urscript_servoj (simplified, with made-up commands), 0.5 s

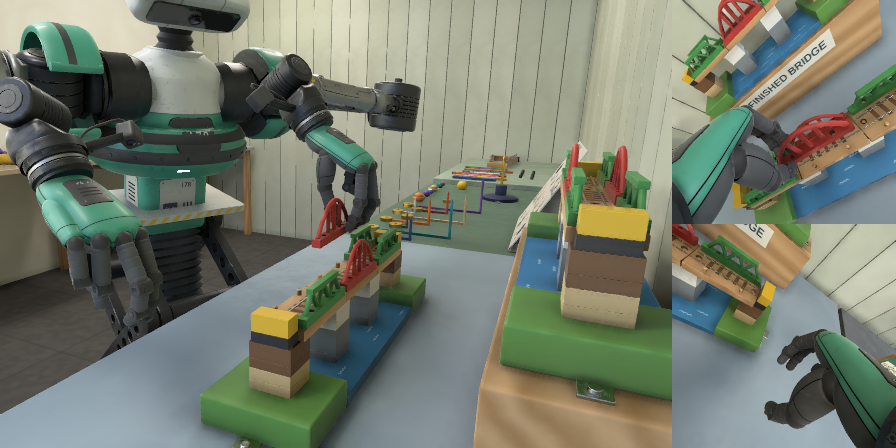R joints 80 87 -77 127 64 -54 36, 472 -288 124, 1 0 -100, 98 20 1, 50, tips 15 14 125, 24 80 125, 6 79 125, -10 40 66, -22 39 60. L joints 94 27 -83 113 50 -105 100, 489 30 171, 1 1 -100, -93 -37 -1, 8, tips 15 -35 124, 23 -57 126, 6 -57 125, -10 -42 56, -22 -41 51. Torso joints 217. Base. Camera 972 -464 331, -69 68 -23, 70 72 2
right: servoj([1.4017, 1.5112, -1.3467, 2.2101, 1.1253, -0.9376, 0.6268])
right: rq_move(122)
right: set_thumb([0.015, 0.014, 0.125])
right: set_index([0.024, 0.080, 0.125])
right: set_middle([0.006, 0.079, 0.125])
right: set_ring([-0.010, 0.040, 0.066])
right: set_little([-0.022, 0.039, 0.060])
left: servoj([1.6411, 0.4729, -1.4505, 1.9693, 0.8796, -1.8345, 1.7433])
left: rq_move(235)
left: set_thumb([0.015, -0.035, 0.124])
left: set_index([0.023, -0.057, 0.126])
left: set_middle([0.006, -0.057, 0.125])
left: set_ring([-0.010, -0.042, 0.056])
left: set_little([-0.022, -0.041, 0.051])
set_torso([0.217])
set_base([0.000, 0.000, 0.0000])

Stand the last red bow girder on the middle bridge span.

right: servoj([1.4011, 1.5110, -1.3472, 2.2097, 1.1253, -0.9366, 0.6269])
right: rq_move(123)
right: set_index([0.024, 0.079, 0.126])
left: servoj([1.5848, 0.4574, -1.4960, 1.9570, 0.8139, -1.7974, 1.7744])
left: rq_move(255)
left: set_thumb([0.017, -0.048, 0.120])
left: set_index([0.022, -0.050, 0.123])
left: set_middle([0.006, -0.051, 0.122])
left: set_ring([-0.011, -0.042, 0.056])
left: set_little([-0.021, -0.041, 0.051])
set_base([0.000, 0.000, 0.0001])
